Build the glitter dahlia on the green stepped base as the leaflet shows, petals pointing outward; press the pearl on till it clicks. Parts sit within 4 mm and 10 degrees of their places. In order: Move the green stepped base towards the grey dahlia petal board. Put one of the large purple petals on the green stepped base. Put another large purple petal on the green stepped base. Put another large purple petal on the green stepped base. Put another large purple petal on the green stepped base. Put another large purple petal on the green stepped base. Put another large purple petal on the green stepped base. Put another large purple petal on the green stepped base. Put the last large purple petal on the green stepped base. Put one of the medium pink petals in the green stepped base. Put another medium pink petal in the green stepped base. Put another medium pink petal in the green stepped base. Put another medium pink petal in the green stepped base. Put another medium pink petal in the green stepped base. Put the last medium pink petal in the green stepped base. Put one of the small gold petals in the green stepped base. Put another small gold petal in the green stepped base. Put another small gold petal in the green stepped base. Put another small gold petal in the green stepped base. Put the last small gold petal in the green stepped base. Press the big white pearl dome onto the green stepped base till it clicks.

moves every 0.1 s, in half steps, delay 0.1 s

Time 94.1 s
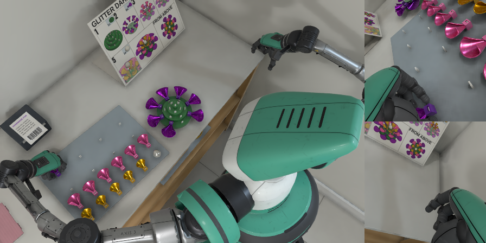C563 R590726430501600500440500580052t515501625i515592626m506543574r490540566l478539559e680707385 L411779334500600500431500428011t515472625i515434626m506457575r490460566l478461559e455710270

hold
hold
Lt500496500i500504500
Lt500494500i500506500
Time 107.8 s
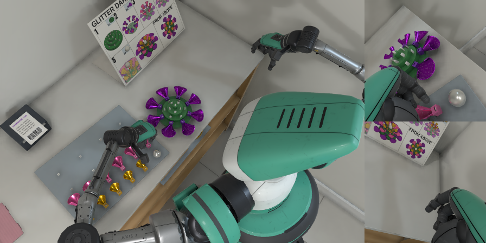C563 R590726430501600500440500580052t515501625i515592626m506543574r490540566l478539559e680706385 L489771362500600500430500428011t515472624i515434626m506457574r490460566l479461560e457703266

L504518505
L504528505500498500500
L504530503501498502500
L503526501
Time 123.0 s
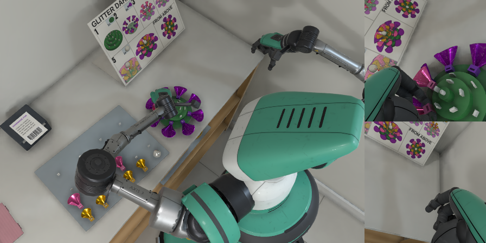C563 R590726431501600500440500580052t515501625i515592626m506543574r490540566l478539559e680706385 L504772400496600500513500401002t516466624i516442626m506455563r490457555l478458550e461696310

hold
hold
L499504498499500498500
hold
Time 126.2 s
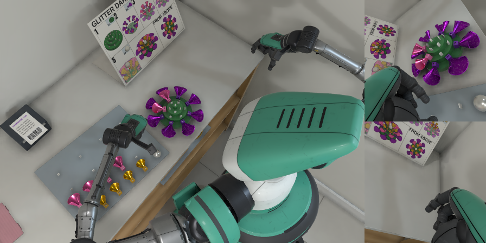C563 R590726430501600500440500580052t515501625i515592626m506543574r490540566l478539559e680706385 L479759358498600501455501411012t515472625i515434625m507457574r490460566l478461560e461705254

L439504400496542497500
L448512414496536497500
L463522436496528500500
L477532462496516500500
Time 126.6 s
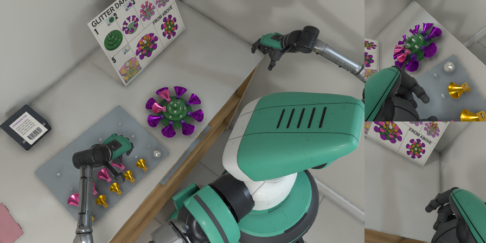C563 R590726430501600500440500580052t515501625i515592626m506543574r490540566l478539559e680706385 L469761341500600501434501425012t515472625i515434625m507457574r490460566l478461560e467711243

L490540483
L497542495498502501500
L499536498
L500526500
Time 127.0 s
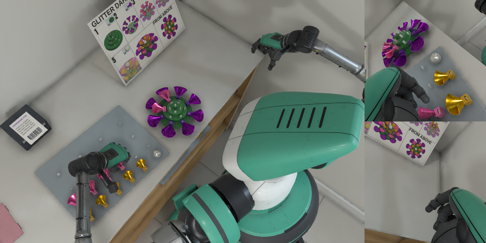C563 R590726430501600500440500580052t515501625i515592626m506543574r490540566l478539559e680706385 L467769339500600500431500427012t515472625i515434625m507457574r490460566l478461560e467711242

L500516500
hold
hold
hold
L501508502
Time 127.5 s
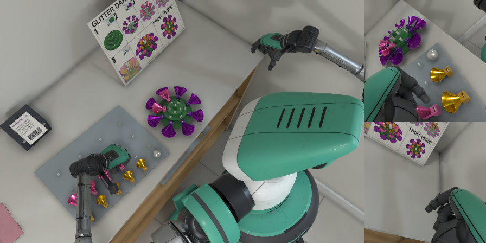C563 R590726430501600500440500580052t515501625i515592626m506543574r490540566l478539559e680706385 L467771339500600500431500427012t515472625i515434625m507457574r490460566l478461560e467711243

L503518505500502500500
L503528507
L503532505
L502528504
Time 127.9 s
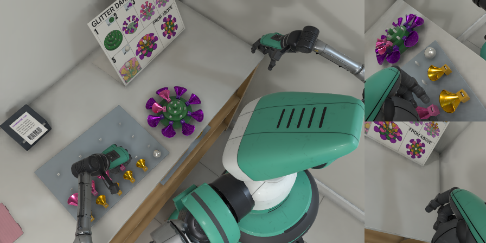C563 R590726430501600500440500580052t515501625i515592626m506543574r490540566l478539559e680706385 L468776340500600500431500428012t515472625i515434625m507457574r490460566l478461560e465711245

L503520501
L500508500500500500500
L500502500
hold
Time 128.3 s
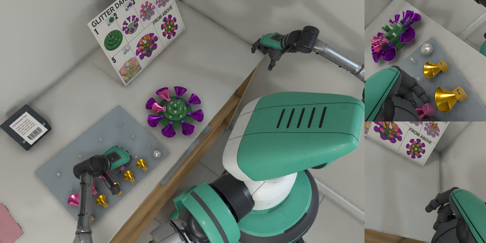C563 R590726430501600500440500580052t515501625i515592626m506543574r490540566l478539559e680706385 L468779340500600500431500428012t515472625i515434625m507457574r490460566l478461560e465711245

hold
hold
hold
Lt500494499i500504500
hold
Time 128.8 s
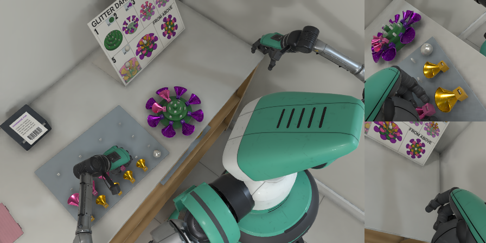C563 R590726430501600500440500580052t515501625i515592626m506543574r490540566l478539559e680706385 L468779340500600500431500428012t515472625i515435625m507457574r490460566l478461560e465711245

Lt500495500i500504500
Lt500497500i501504500
Lt500497500i501504500
Lt500498500i501505500
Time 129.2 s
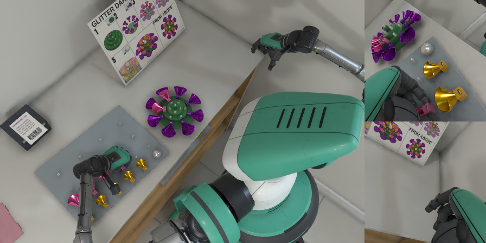C563 R590726430501600500440500580052t515501625i515592626m506543574r490540566l478539559e680706385 L468779340500600500431500428004t515467624i516439625m507457574r490460566l478461560e465711245

L500492500t500497499i500503499
L499482498t501493498i501507498m500500498r500500498l501500498
L500464500t501488496i501510496m500500497r500500497
L500448500m500500497r500500497l501500497
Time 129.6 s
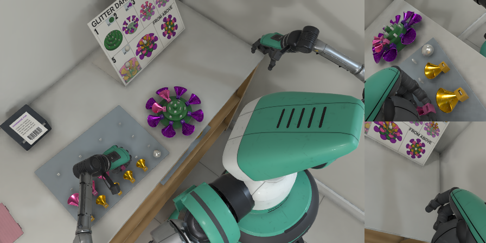C563 R590726431501600500440500580052t515501625i515592626m506543574r490540566l478539559e680706385 L468776340500600500431500428002t515466624i516441626m507457573r490460565l479461559e465711245

L504436503500502500500t501489497i502511496m500500497r500500497l501500497
L507432506500504500500m500500497r500500497
L517440523500512500500m500500497r500500497l500500498
L533456546500522500500m500500497r500500497l500500498
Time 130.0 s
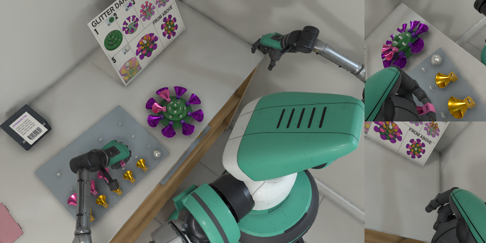C563 R590726430501600500440500580052t515501625i515592626m506543574r490540566l478539559e680706385 L469763341500600500429500429001t515465624i516441625m507456569r490460561l479461555e465709245

L550472572500534500500e456458585
L563488590503544501500m500500497r500499497l500499498e455448615
L570496600504550503500e462448635
L575502602503552501500m500500497l500499498e476460649
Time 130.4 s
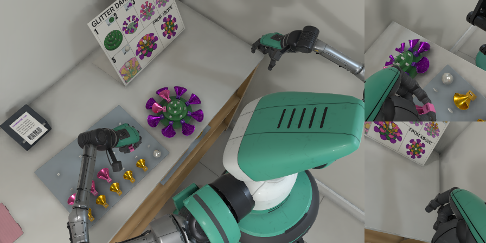C563 R590726430501600500440500580052t515501625i515592626m506543574r490540566l478539559e680706385 L480758356499600501413500450001t515465624i516441625m507456566r490459558l479460553e457700268

L574500604504552500500
L576500603504552500500m500499498r499499499l500499499
L576500603504552500500e521494652
L577500605504554500500e538502655
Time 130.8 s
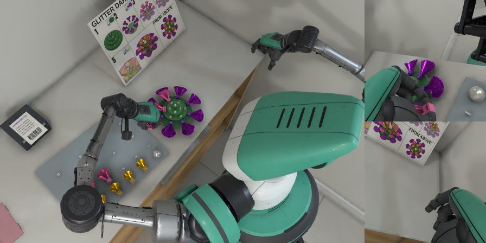C563 R590726430501600500440500580052t515501625i515592626m506543574r490540566l478539559e680706385 L495758378499600503401500486002t515465624i516441625m507456563r490459557l478459551e457696300

L574500604506552499500r500498499l500499500e553510648
L576502603504552500500e570518642
L568500596504548500500e583516627
L560508580504542500500e583526609
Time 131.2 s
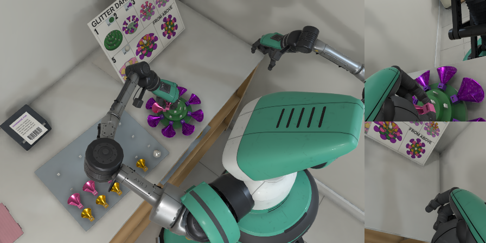C563 R590726431501600500440500580052t515501625i515592626m506543574r490540566l478539559e680706385 L511758399502600505403500523002t515465624i516441625m507455563r490457556l478458551e471699329

L543516557504530500500e566534573
L524526533503516501500e539536541
L507528514503506501500
L500532504
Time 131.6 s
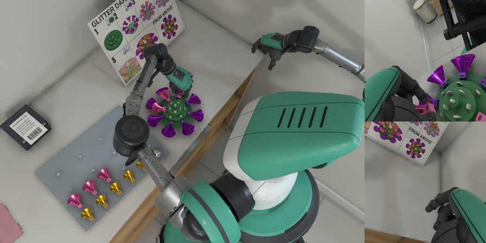C563 R590726431501600500440500580052t515501625i515592626m506543574r490540566l478539559e680706385 L519762410503600506409500541002t515465624i516441625m507455563r490457556l478458551e481705340

L500526500
L500520500
L499512498
L499506498
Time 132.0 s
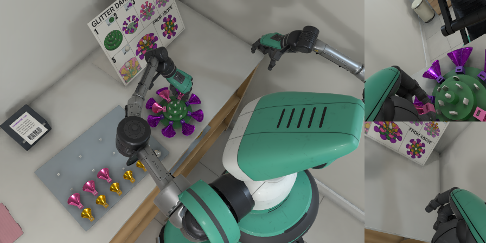C563 R590726431501600500440500580052t515501625i515592626m506543574r490540566l478539559e680706385 L519767410503600507409500541002t515465624i516441625m507455563r490457556l478458551e481708340

hold
hold
hold
L501500502496496500500
L500502504492494502500t502489497
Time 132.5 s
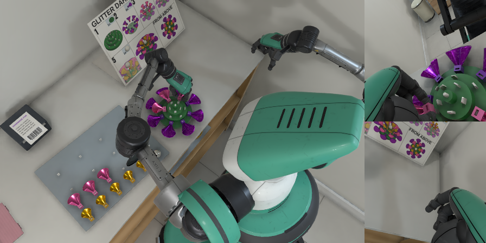C563 R590726431501600500440500580052t515501625i515592626m506543574r490540566l478539559e680706385 L519768410503600507409500541002t515465624i516441625m507455563r490457556l478458551e481708340

L499504503492494502500
L501504502494496501500
L500506500
L500510500
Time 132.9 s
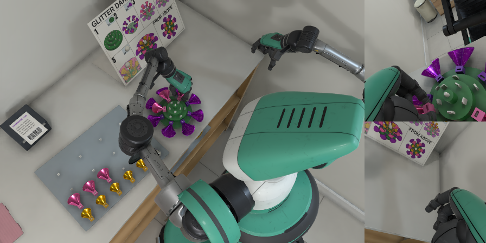C563 R590726431501600500440500580052t515501625i515592626m506543574r490540566l478539559e680706385 L519769411503600502407502537002t516465624i516441625m507455563r490457556l478458551e483709342

L499514498
L500514500
L500516500
L500514500
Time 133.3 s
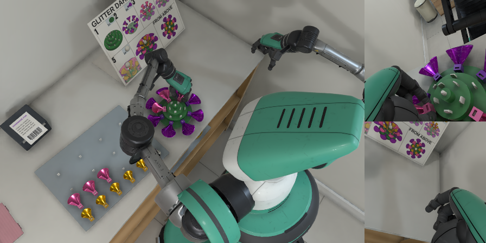C563 R590726430501600500440500580052t515501625i515592626m506543574r490540566l478539559e680706385 L519771411502600502407502537002t516465624i516441625m507455563r490457556l478458551e484711342

L500508500
L500502500
hold
hold
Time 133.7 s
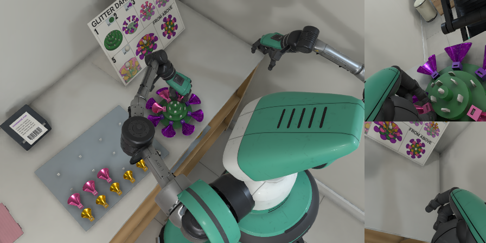C563 R590726430501600500440500580052t515501625i515592626m506543574r490540566l478539559e680706385 L519773411502600502407502537002t516465624i516441625m507455563r490457556l478458551e484711342

hold
hold
hold
hold
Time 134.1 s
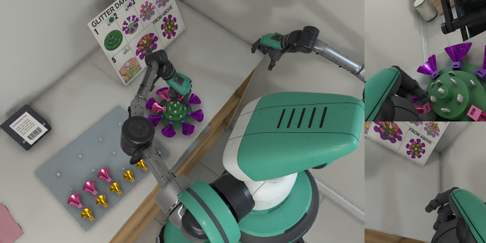C563 R590726430501600500440500580052t515501625i515592626m506543574r490540566l478539559e680706385 L519773411502600502407502537002t516465624i516441625m507455563r490457556l478458551e484711342

Lt501493498i500507498
Lt500498500i500502500
Lt500501500i500499500
Lt500502500i500499500
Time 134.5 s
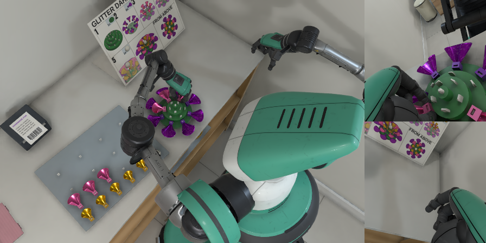C563 R590726430501600500440500580052t515501625i515592626m506543574r490540566l478539559e680706385 L519773411502600502407502537003t516465625i516440626m507455563r490457556l478458551e484711342

Lt500502500i500498500
Lt500503500i500497500
Lt500506500i500494500m500500502r500501502l500501501
Lt500507500i499493500m500501505r500504504l501502505
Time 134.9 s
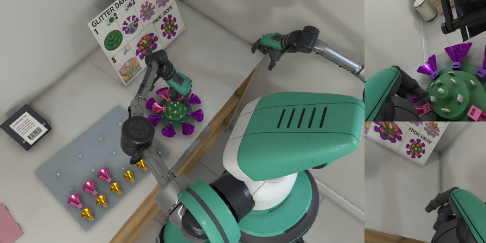C563 R590726430501600500440500580052t515501625i515592626m506543574r490540566l478539559e680706385 L519773411502600502407502537005t516467624i516438625m507455563r490457556l478458551e484711342

Lt500507500i499494500m500501504r500501505l500501503
Lt499506500i498495500m499501507r500501503l501502503
L500500500i499497500r500499504l501502503
L500492500t499501500i499500500m500500506r500501506l501501505
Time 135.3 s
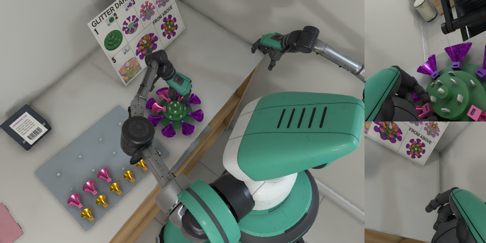C563 R590726430501600500440500580052t515501625i515592626m506543574r490540566l478539559e680706385 L519773411502600502407502537014t515473624i515432625m506457570r490459561l478461555e484711342

L500480500t500496500i501504500m500499503r500500504l500500503e497484499
L500464500t501491498i502509498m500499499r500500499l500499500e496476497
L498456496t500501500i500501500m500500499r500500499e493474494
L497450493500498500500t500502500i499500500m500500501r500500501l500500501
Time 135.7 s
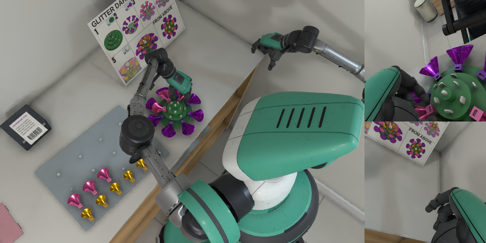C563 R590726431501600500440500580052t515501625i515592626m506543574r490540566l478539559e680706385 L519768411502600502407501538007t516469623i516437624m506456572r490459564l478461558e483707342

L487456482500492500500t500498500i500502500m500500501r500500501l501500500
L470464461500484500500t501491499i501508498m500500497r500500497l501499498
L451476435500474500500t500501501i500499501m500500501r500500501l500500501
L434488412500464500500e411478387
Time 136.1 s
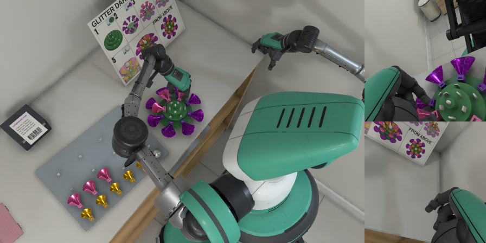C563 R590726431501600500440500580052t515501625i515592626m506543574r490540566l478539559e680706385 L514760405502600502405501530003t516466623i516440624m506456572r490459563l479460557e472703332

L424496397499460498500i499495501r500500502l500500502e416482370
L422498391499456498500r500500501e428488353
L422500391497456499500e445498351
L420500392497456499500e463502347
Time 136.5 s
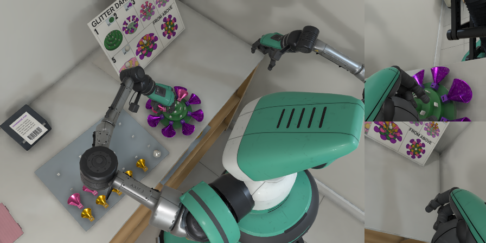C563 R590726430501600500440500580052t515501625i515592626m506543574r490540566l478539559e680706385 L499759384501600503400501501011t515472624i515435625m506456574r490460566l479461560e457700302

L420500392497456499500e480506346
L420500392497456499500e496512347
L420500392497456499500e512516353
L417500391497456499500
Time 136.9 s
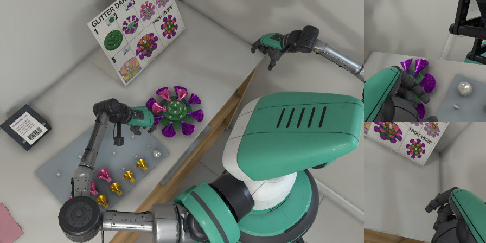C563 R590726430501600500440500580052t515501625i515592626m506543574r490540566l478539559e680706385 L482759362500600502405501470011t515472624i515435625m506456574r490460566l479460560e456703271

L418500393496456500500
L420502392496456500500
L422502397496460502500
L431510411498464501500
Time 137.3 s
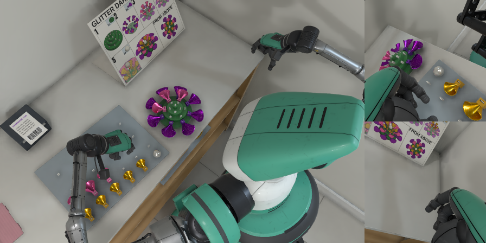C563 R590726430501600500440500580052t515501625i515592626m506543574r490540566l478539559e680706385 L466759340500600501419501441011t515472624i515435625m506456574r490460566l479460560e465709245

L447518430497472499500
L466528456497482499500
L481536478498492501500
L492540493
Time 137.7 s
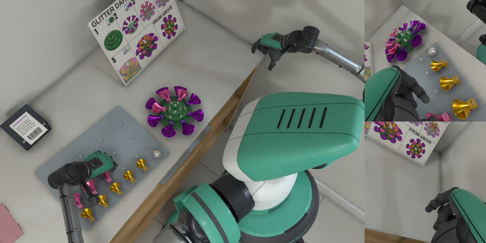C563 R590726430501600500440500580052t515501625i515592626m506543574r490540566l478539559e680706385 L456763328501600501431501428011t515472624i515435625m506456574r490460566l479460560e471712237

L497536499
L500528500
L500520500
hold
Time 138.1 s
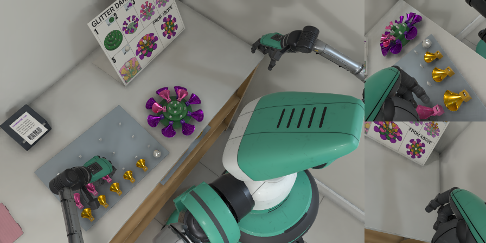C563 R590726430501600500440500580052t515501625i515592626m506543574r490540566l478539559e680706385 L456770327500600500431500428011t515472624i515435625m506456574r490460566l479460560e471712237

hold
hold
hold
L504508503
L506518504
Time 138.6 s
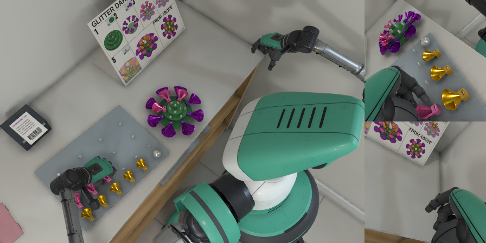C563 R590726430501600500440500580052t515501625i515592626m506543574r490540566l478539559e680706385 L456771327500600500431500428011t515472624i515435625m506456574r490460566l479460560e471712237

L507528506498500501500
L504530505
L504526503
L503518501
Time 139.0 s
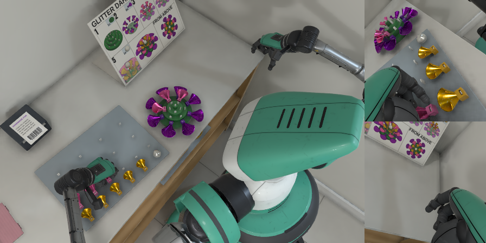C563 R590726430501600500440500580052t515501625i515592626m506543574r490540566l478539559e680706385 L457777328500600499431500428011t515472624i515435625m506456574r490460566l479460560e470712239

L500510500
hold
hold
L500498500
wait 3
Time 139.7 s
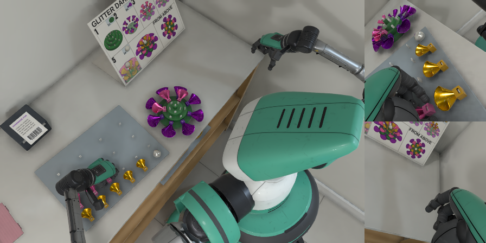C563 R590726430501600500440500580052t515501625i515592626m506543574r490540566l478539559e680706385 L457778328500600500431500428011t515472624i515435625m506456574r490460566l479460560e470712239

L500498500
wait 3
Lt500494500i500504500
hold
Li500504500
Lt500495500i501504500
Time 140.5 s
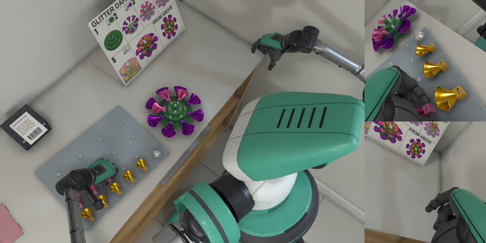C563 R590726430501600500440500580052t515501625i515592626m506543574r490540566l478539559e680706385 L457778328500600500431500428004t515467624i515438625m506456574r490460566l479460560e470712239

Li501504500
Lt500501500i500503500
L500494500t500496499i500504499m500500499r500500499
L500482500t501491497i501508497m500500497r500500497l500500498
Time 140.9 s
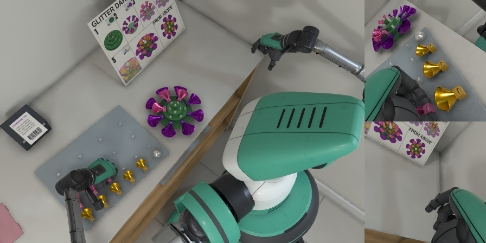C563 R590726430501600500440500580052t515501625i515592626m506543574r490540566l478539559e680706385 L457778328500600500431500428003t515467625i516440626m506456574r490460566l479460560e470712239

L500464500t501487496i501510496e506506495
L500446500m500500497r500500497l501500497e508508494
L504438503500498500500t501488496i502511497m500500497r500500497
L505434511500492500500m500500497r500500497l501499498
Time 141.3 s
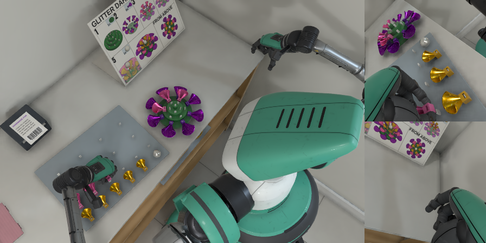C563 R590726431501600500440500580052t515501625i515592626m506543574r490540566l478539559e680706385 L457768329499600500431500427001t515464624i516441625m507456570r490460562l479460556e471713237

L516442530500478500500m500500497r500500497l500500498
L532454558502458499500
L545472580501442502500m500500497r500499497l500500498
L556488589501434502500
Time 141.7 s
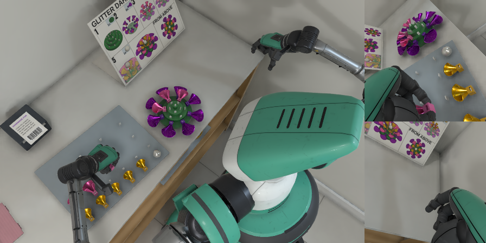C563 R590726430501600500440500580052t515501625i515592626m506543574r490540566l478539559e680706385 L463759339499600499453499412001t515464624i516440626m507456567r490460559l479460554e470712238

L560496593503430501500m500500497r500499498l500499498
L563498590504432503500
L562498584504434503500m500499498r499499498l500499498
L563498581504434503500
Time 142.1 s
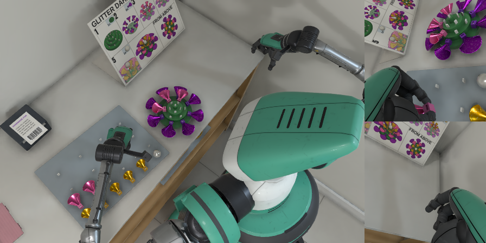C563 R590726430501600500440500580052t515501625i515592626m506543574r490540566l478539559e680706385 L475758357497600498499498400001t515464624i516440626m507456564r490458557l478459552e463708250

L565500580502432504500e452464631
L570500582501430502500e460460663
L573500583500426504500e476464691
L582498585500422504500e506464718
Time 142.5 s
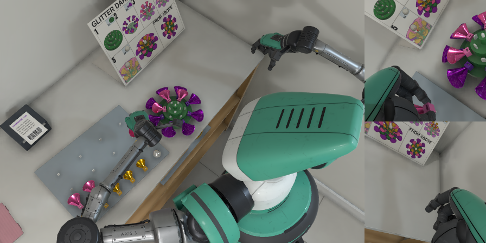C563 R590726430501600500440500580052t515501625i515592626m506543574r490540566l478539559e680706385 L489758373497600497547499412001t515464624i516440626m507455564r490458556l478459551e455701281

L587502585500420504500e538476723
L586502579499424503500e565488702
L579512564496432502500e577506667
L556516544499452503500e564514611
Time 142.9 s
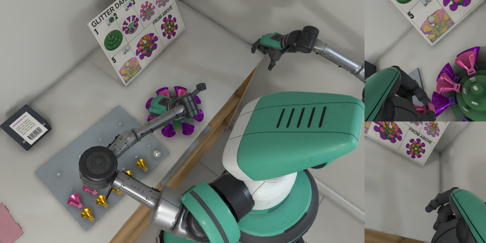C563 R590726431501600500440500580052t515501625i515592626m506543574r490540566l478539559e680706385 L506759389497600494586499448001t515464624i516440626m507455564r490458556l478459551e466698321

L533526522501474502500e540518561
L510530506500490500500e516514524
L501530502500496500500
L500526500t502490497i502512496m500500499r500499500
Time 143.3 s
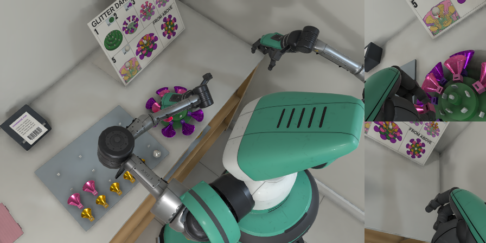C563 R590726430501600500440500580052t515501625i515592626m506543574r490540566l478539559e680706385 L510765392497600493592500460001t515464624i516440626m507455564r490458556l478459551e471701329

L502520499
hold
L500502500
hold
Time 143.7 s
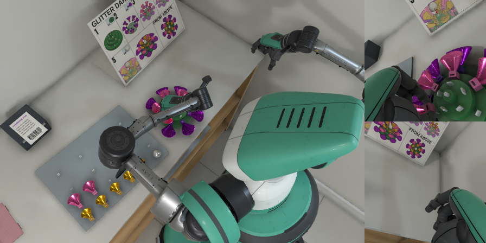C563 R590726430501600500440500580052t515501625i515592626m506543574r490540566l478539559e680706385 L510768392497600493592500460001t516464624i517441626m507455563r490457556l478459551e471703330

hold
L499500498
L499502498
L499504498
L499506498
L500508500
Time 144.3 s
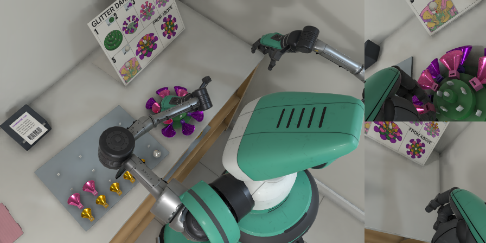C563 R590726430501600500440500580052t515501625i515592626m506543574r490540566l478539559e680706385 L510768392497600494592500460001t516464624i517441626m507455563r490457556l478459551e471703330

L500510500
L500512500
L499514498502500499500
L502516499
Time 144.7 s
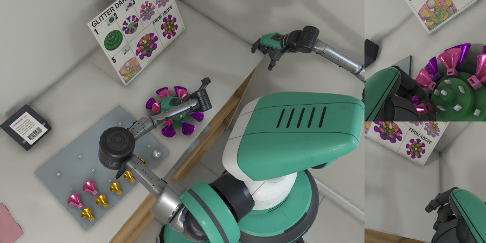C563 R590726430501600500440500580052t515501625i515592626m506543574r490540566l478539559e680706385 L510771392497600494591500460001t516464624i517441626m507455563r490457556l478459551e471704330

L500516500
hold
hold
L499502498
